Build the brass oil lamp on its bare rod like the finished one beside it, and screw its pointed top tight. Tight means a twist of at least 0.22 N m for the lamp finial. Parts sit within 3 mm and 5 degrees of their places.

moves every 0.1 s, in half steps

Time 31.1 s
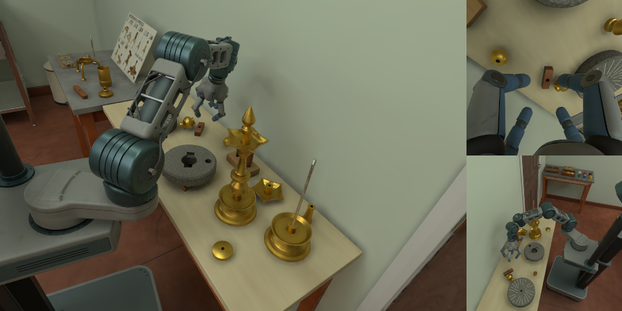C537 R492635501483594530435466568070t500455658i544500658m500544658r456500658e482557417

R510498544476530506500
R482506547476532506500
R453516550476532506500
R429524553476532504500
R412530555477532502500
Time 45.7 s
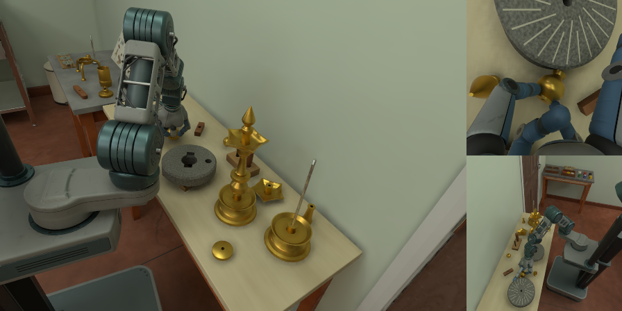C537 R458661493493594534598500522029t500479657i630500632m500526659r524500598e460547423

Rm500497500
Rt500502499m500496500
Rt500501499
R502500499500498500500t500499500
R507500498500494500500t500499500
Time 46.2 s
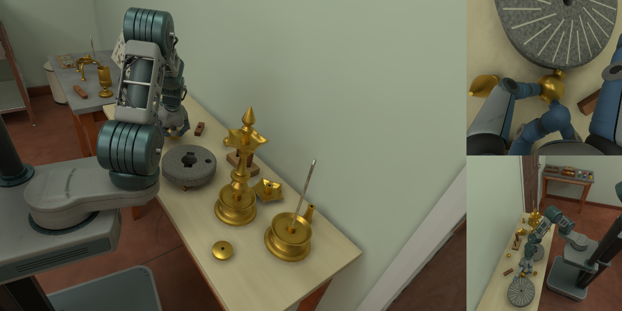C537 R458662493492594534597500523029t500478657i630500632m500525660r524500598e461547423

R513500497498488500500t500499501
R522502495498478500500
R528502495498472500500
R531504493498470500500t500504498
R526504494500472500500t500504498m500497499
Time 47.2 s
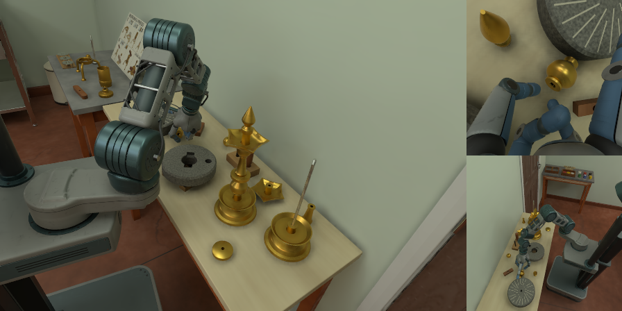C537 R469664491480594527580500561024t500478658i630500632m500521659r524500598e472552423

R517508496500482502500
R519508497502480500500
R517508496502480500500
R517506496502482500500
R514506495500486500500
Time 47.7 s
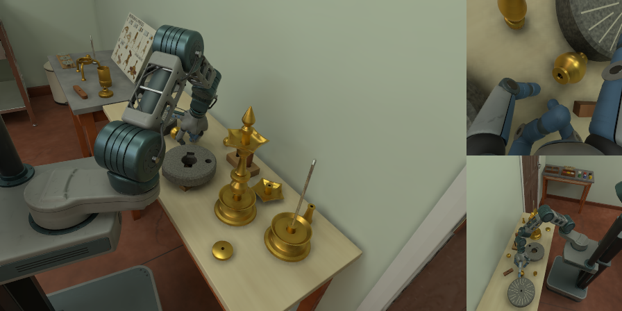C537 R474666489475594524568500573024t500478658i630500632m500521659r524500598e476555424

R509504498500492500500
R504504499500496500500
hold
hold
R500498500
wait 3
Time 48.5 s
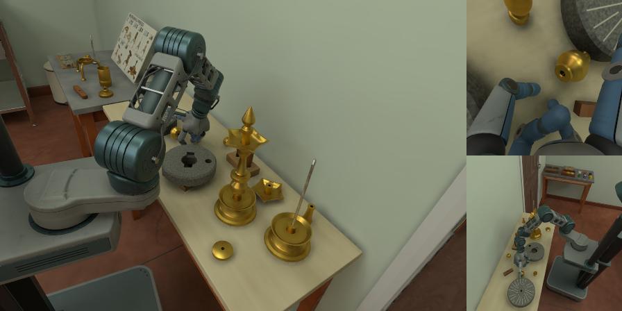C537 R474666489475594523566500575024t500478658i630500632m500521659r524500598e478556425

R498494501500502500500i499500501
R493484504500504500500
R484468508500510500500i498500502
R477458511500516500500i498500502
R471458516500520500500i497500503
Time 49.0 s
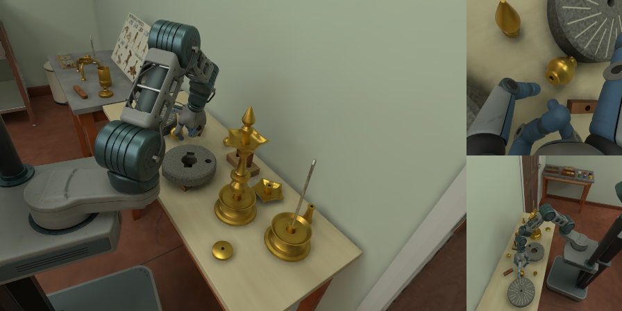C537 R471660491477594525572499569024t500478658i628500634m500521659r524500598e475552423

R469468519500522500500
R466482520500522502500
R469492519500522500500
R474500512500516500500
R484500508500510500500
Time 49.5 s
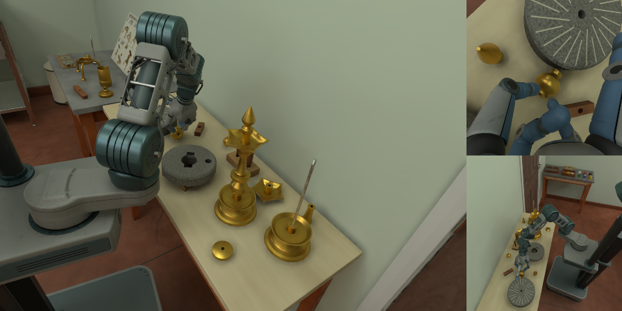C537 R463656496481594529583500555024t500478658i626500635m500521659r524500598e468549423

hold
R498500501500502500500
hold
R500500500
hold
R500502500
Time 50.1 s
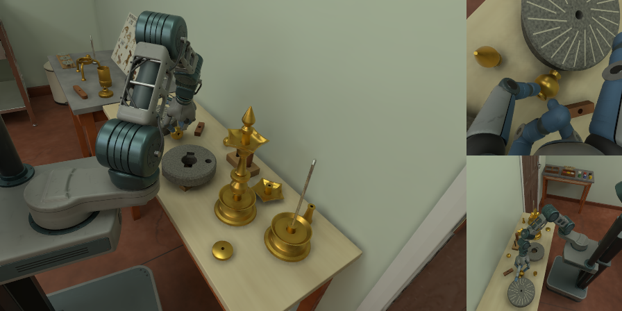C537 R463656496482594529584500554024t500478658i626500635m500521659r524500598e467548424

R500506500500504500500
R500510500500506500500
R500510500500506500500
R500508502500504500500
R500508502500504500500
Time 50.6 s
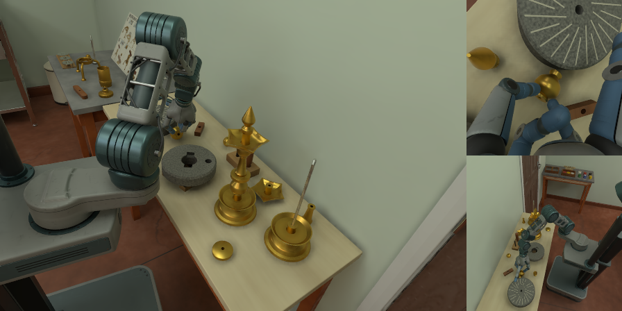C537 R463659496483594529586500550024t500478658i626500635m500521659r524500598e467549424

R502506500
R505506495500496500500
R508506492500490500500m500499500
R508506492500484500500
R510506494500480500500t500500499m500497499
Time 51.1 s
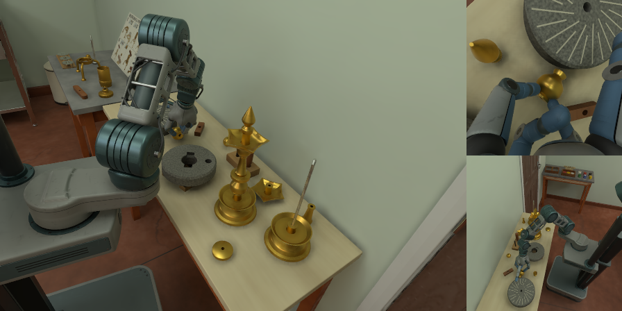C537 R464660495481594528582500557025t500478658i626500635m500522660r524500598e468550425

R510508494500478500500
R509508496500478500500t500501499
R509506496500478500500
R509506496500480500500
R511508497500486500500t500502500
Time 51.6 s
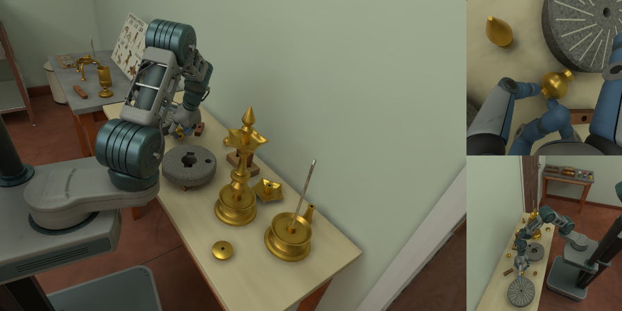C537 R467662494476594524570500571022t500478657i626500635m500520659r524500598e472553426

R509508496500492500500t500501501m500497500e511516499
R507506496t500500501e507510496
R506506493m500498500
R505506495t500499500
R505506495
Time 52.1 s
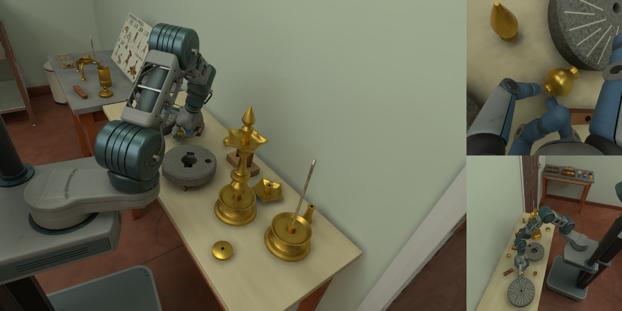C537 R469664493475594523568500573020t500478658i626500635m500517659r524500598e474555426

R505506495
R503504497
hold
hold
R500490500t500486500i465500521m500514500r488500527
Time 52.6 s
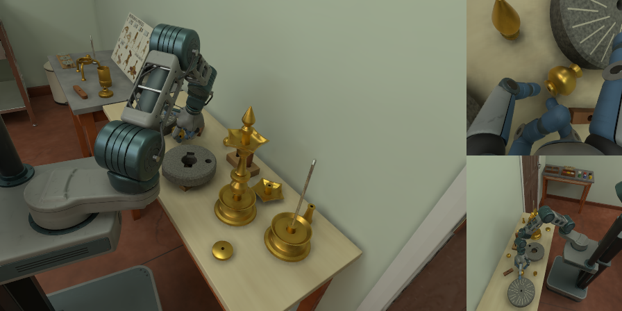C537 R469664492475594524568500573021t500478658i626500636m500517659r524500599e474555426

R500478500t500481500i417500523m500524499r437500559
R500458500i425500518
R500446498500502502500i446500504
R498448500497510503500i476500497m500506499r474500509
R498464501497520503500
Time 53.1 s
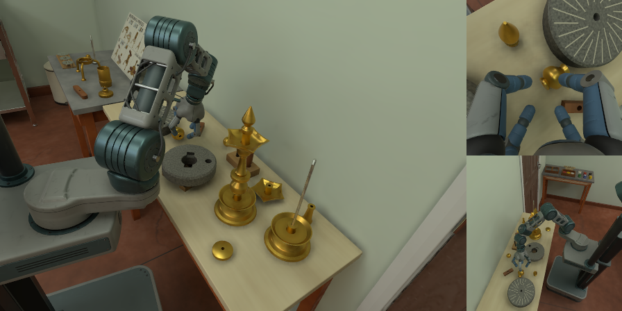C537 R469653492475594524572501569063t500459658i544500658m500541658r462500657e473550421

R495480505495528505500i495500499
R493492502494532507500
R495496503494536507500
R495498503494536507500
R495496503494536507500
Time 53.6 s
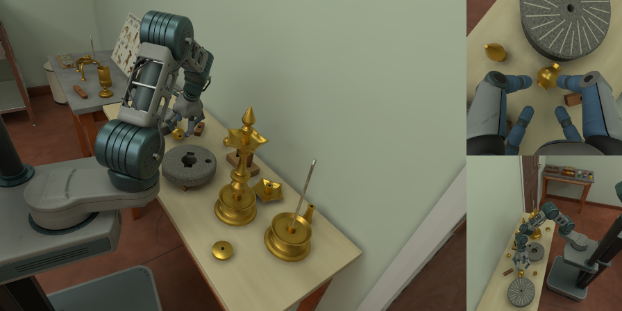C537 R468651493478594526589509544063t500459658i541500658m500541658r460500657e471547420

R493496502494534509500
R493496502494534509500
R495498503496536507500
R495498503496536507500
R496496501496534507500
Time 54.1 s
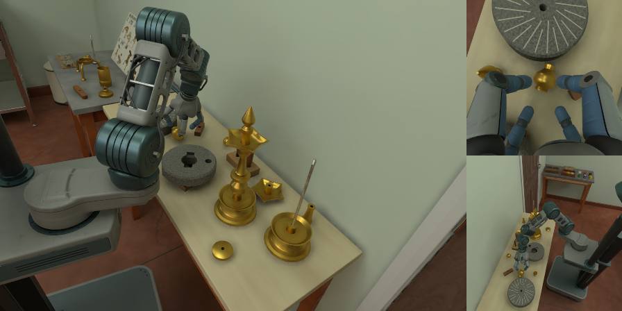C537 R466650494480594529598517513063t500459658i541500658m500541658r460500657e469546420

R495496503496534509500
R493498502496534509500
R495496503496532507500
R496496501496528507500
R496498501497520505500
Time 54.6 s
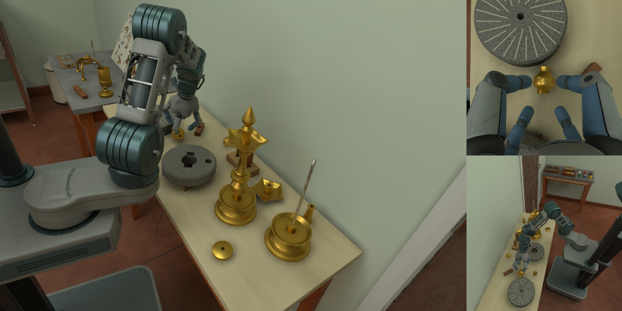C537 R465650494481593531596524484063t500459658i541500658m500541658r460500657e467544419

R498500501497512503500
R500500502500506500500
hold
hold
R498508501
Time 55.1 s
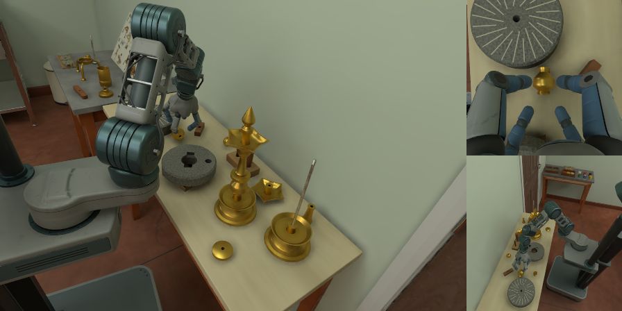C537 R465650495482593531595525480063t500459658i541500658m500541658r460500657e467544420

R497522505
R493542513
R489554518
R489554520e502534535
R492546515
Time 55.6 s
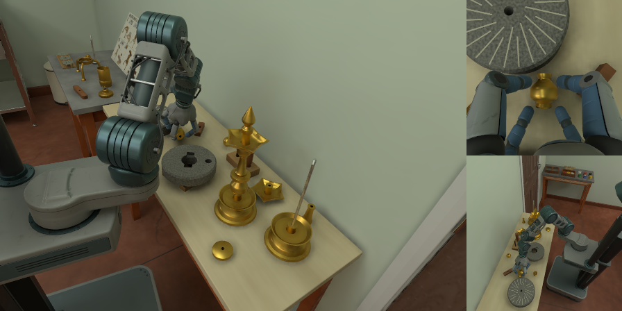C537 R463661499482593531595525481063t500459658i541500658m500541658r460500657e467549427

R499532506498500500500
R502520500495498497500
R508510494491494494500
R514504487487492493500
R516504483485492492500
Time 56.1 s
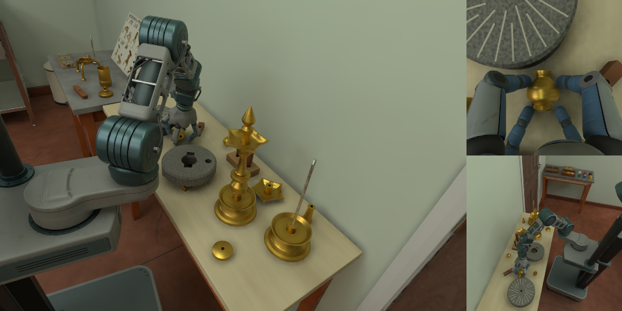C537 R464665497485596523597520483065t500457658i541500658m500541658r460500657e467553431

R516504483486490490500
R516504483484490488500t500503499
R517504482483488485500t500504499
R516506485483488485500
R513504489484488488500
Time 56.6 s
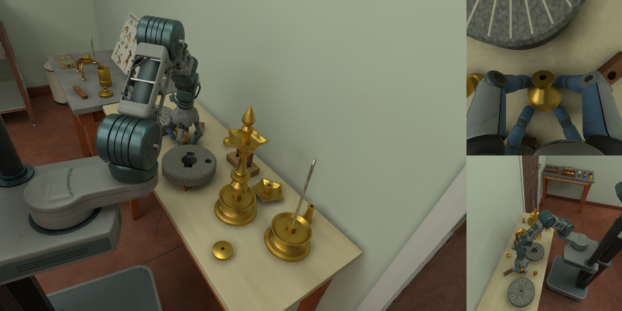C537 R468667493494599509599507491064t500458657i542500658m500541658r460500657e464553434

R511504488486490490500
R508502492491494494500i498500499
hold
hold
Rt500503500i496500499
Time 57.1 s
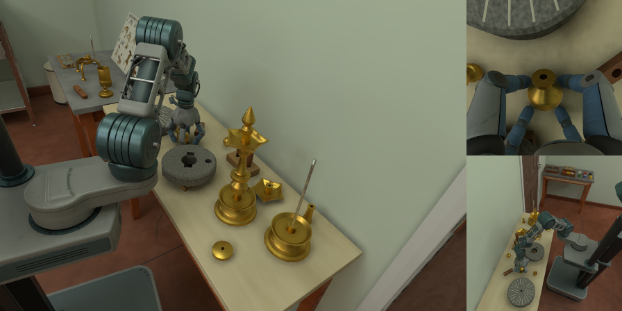C537 R470667491497600503600503495064t500458657i543500658m500541658r460500657e463554436

hold
Ri495500499
Rt500502499
Ri494500499
hold
hold
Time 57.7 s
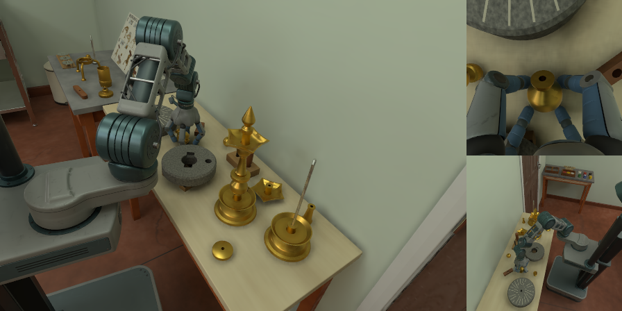C537 R470667491497600503600503495063t500459657i542500658m500541658r460500657e463554436

hold
R498500501499498498500i495500499
R495500505499496498500
R491500510497494497500t500502500i495500499
R491500512497492497500i496500499
R488500514495490495500t500500501
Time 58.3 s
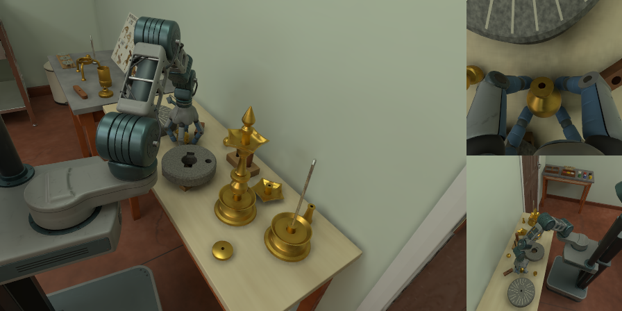C537 R469667493499600501600501499061t500461657i538500657m500541658r460500657e461555438

R488500514495490495500t500499500i502500500
R488500514497492495500t500498500i504500501
R494500509497494497500
hold
R500500502
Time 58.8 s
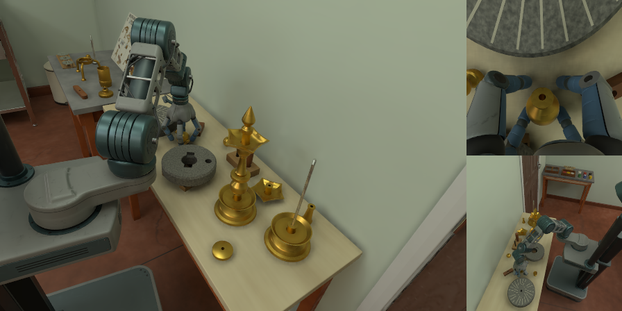C537 R466667496502600498600498505063t500459657i540500657m500541658r460500657e458556442

hold
hold
Rt500505500i495500500m500495500r505500500
hold
Rt500505500i495500500m500495500r505500500
Rt500505500i495500500m500495500r499500500
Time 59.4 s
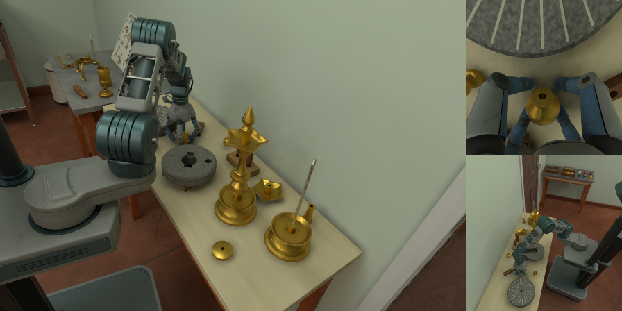C537 R466667496502600498600498505053t500464657i536500658m500536658r463500658e458557442

Rt500505500i495500500m500495500r499500500
Rt500505500i495500500m500495500
Rt500505500i495500500m500495500
Rt500505500i495500500m500495500
Rt500505500i495500500m500500499
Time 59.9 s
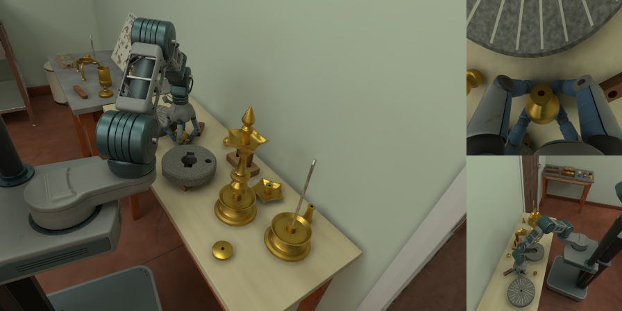C537 R466667496502600498600498505041t500471658i529500658m500531658r462500658e458557442

Rt500499500i495500500m500501500
Rt500499500i495500500
Ri495500500
Rt500502499i498500499m500497499r502500499
Rt500510496i487500493m500485494r515500495
Rt500518492i475500486m500472487r528500489
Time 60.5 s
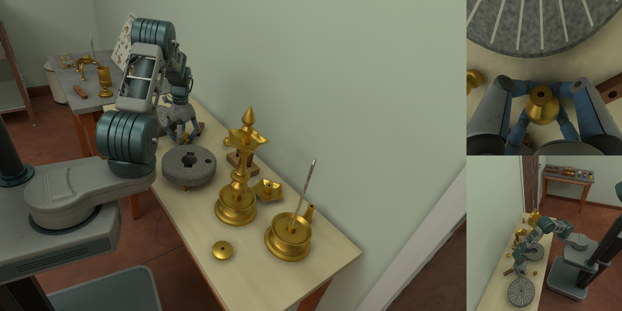C537 R466668496502600498600498505040t500473657i523500657m500531657r463500657e458557442

Rt500522489i468500480m500465481r535500484
R500496500t500520490i469500481m500467482
R500488500t500513494i477500487m500475487r524500489
R500480500t500505499i490500495m500491496r505500499
R500472500t500503500i491500497m500494498r495500504
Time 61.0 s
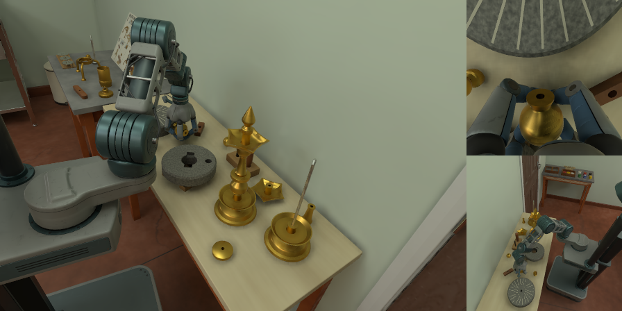C537 R466667496502600498600498505006t500487651i507500650m500512650r487500649e458556441

R500462500t500505499i490500495m500493497r496500503
R500462500t500507497i487500492m500490495r502500500
R500470500t500509495i486500491m500486493r510499496
R500484500t500511493i483500489m500484490r514499493
Rt500512493i482500488m500482489
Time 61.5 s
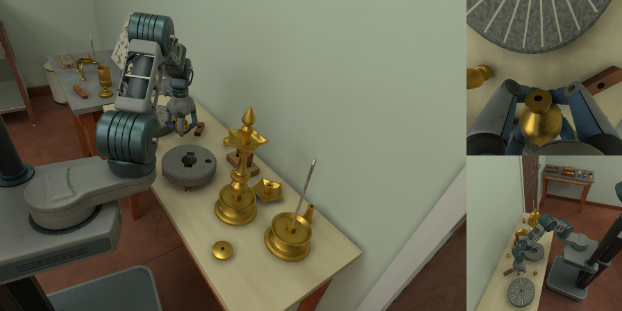C537 R467660496503600498600498505005t500488652i507500651m500512651r484500652e458553439

Rt500513493i480500487m500481489r512499494
Ri479500486r511499495
Rt500514492m500482488r510499495
R500496498502500500500i478500484m500481487r511499495
R501500496503500503500r510499495
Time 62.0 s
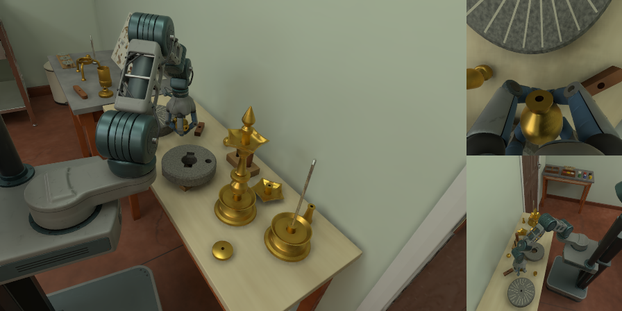C537 R467660496502600498600498505003t500489652i507500651m500511652r485500652e458553439

R503506495506500508500t501515491i477500484r510499495
R505512495511500513500t501515491r510499496
R508518492513500515500t501515491r510499496
R509518490515500516500t501515490i476500483r510499496
R506516493513500514500t501516490m500480487r510499495
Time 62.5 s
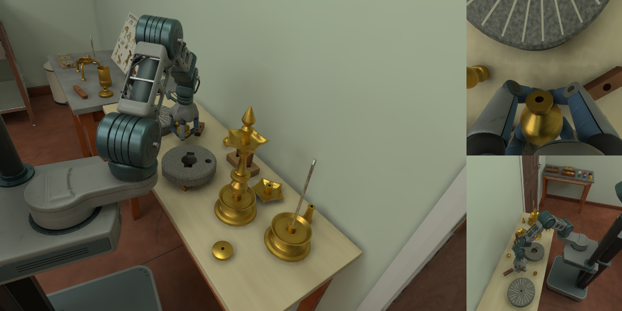C537 R468665494492599507600508505003t500489652i507500652m500511652r485500653e464553435

R503510495510500511500t501516490r510499495
Rt501516490i476500482r510499495
R502498499501500502500t501516490r510499496
Rt501516490i475500482r509499496
Rt501517489r509499496
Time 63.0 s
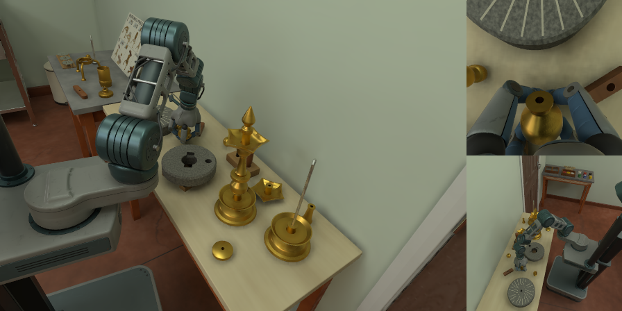C537 R468667494487598512599512506003t500489652i507500652m500511652r485500654e467554434

Rt501517489i475500481m501479486r510499495
R498500500t501513492i480500487m501484490r507499497
Rt500504498i493500496m500494497r502500499
Rt500499500i501500500m500501500r499500500
R500494498t500497500i503500500m500503500r497500500
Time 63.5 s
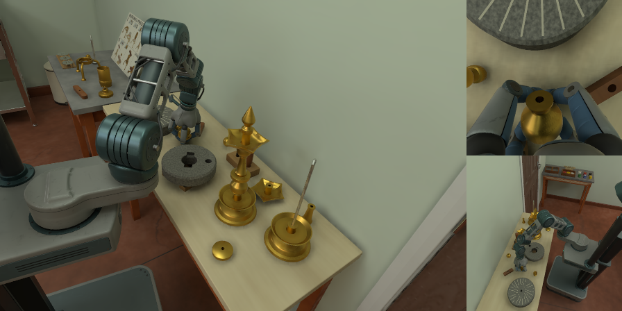C537 R468667494487598512599512506008t500487653i509500653m500514654r482500655e467554434

Rt500496500i504500500m500504500r496500500
Rt500483502i525500502m500519502r481500501
Rt500478503i533500503m500527503r474500501
Rt500472502i536500501m500528501r473500500
Rt500477501i521500501m500521500r483500500
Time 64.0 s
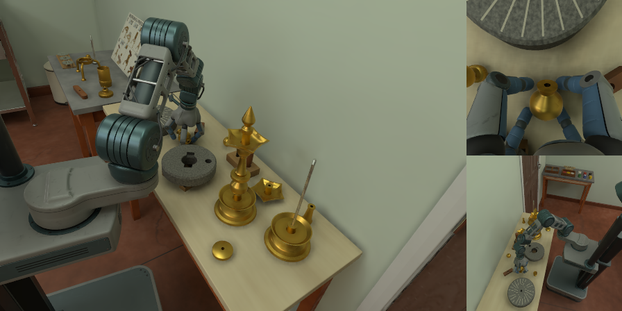C537 R468666494487598512599512506065t500459656i544500656m500543657r454500657e467554434

Rt500493501i504500501m500504500r500500501
Rt500503501i495500501m500496501r507500501
Rt500507501i493500501m500492501r509500501
Rr505500500
R500500500
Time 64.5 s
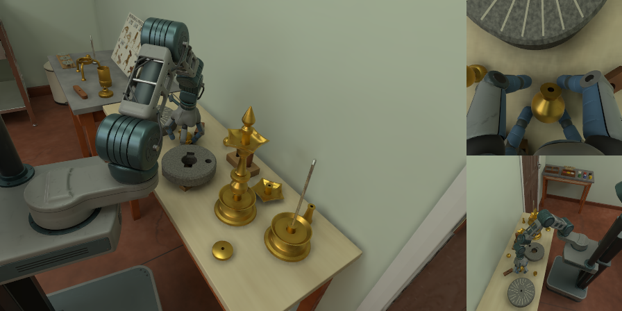C537 R468667494487598512599512506064t500459658i541500657m500541658r458500658e467554434

hold
hold
hold
hold
hold
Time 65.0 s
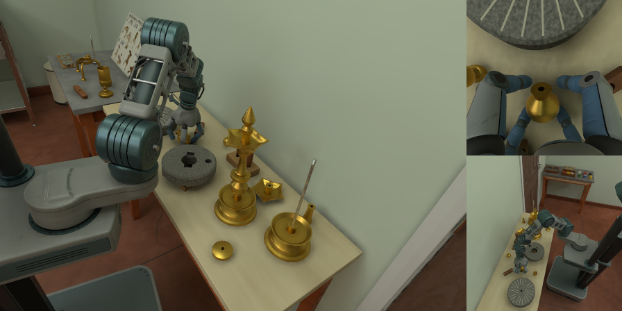C537 R468667494487598512599512506063t500459658i541500657m500541658r459500657e467554434

hold
hold
hold
hold
hold
hold
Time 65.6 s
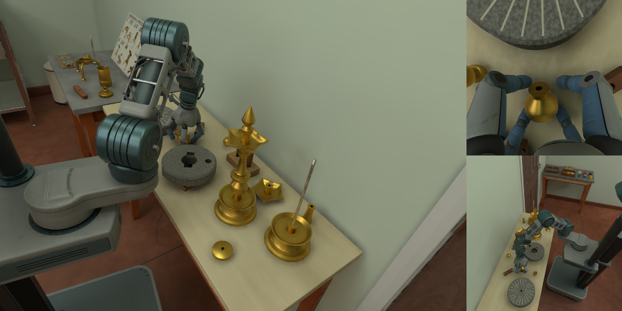C537 R468667494487598512599512506063t500459658i541500657m500541658r459500657e467554434

R500498500499498498500
R498498500496496493500
R496496499489490485500
R495494497484488482500
R495494497486488482500
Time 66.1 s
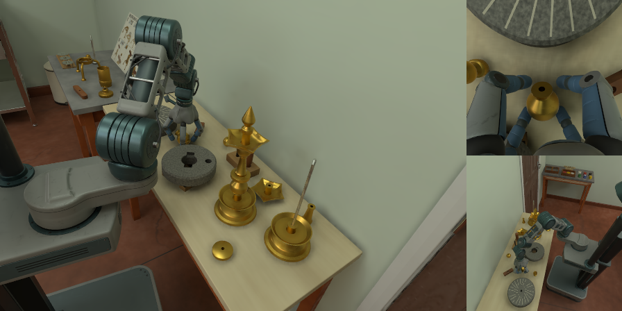C537 R468666493497600503599503512063t500459658i541500657m500541658r459500657e463554436

R496496499489492487500
R498498500494496492500
hold
hold
Rt500507500i494500500m500494500r506500500
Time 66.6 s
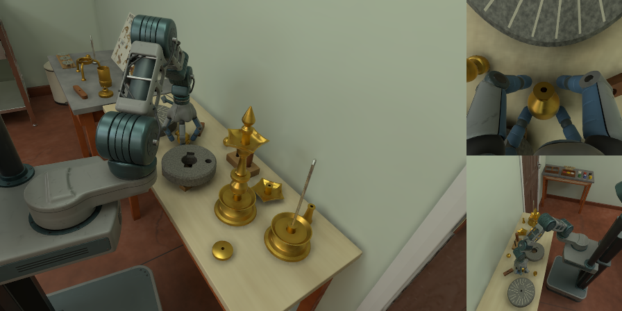C537 R467665493501600499599499515063t500459658i541500657m500541658r459500657e459554439

Rt500513500i488500500m500488500r512500500
Rt500513500i488500500m500488500r512500500
Rt500506500i489500500m500489500
Ri495500500m500501499r498500499
Rt500506498i495500498m500491497r509500497
